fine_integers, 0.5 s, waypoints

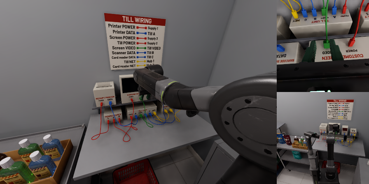R 195 541 1134, 13 49 -86, -97 25 0, 31. Base. Head 60 24. Camera -124 82 1426, 46 79 -41, 86 -51 0
19477,54065,113398,-16436,21249,4480,3074,0,0,0,10409,4190

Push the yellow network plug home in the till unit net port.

26410,42544,107134,-16490,21280,4366,3074,5,19,0,10385,4203
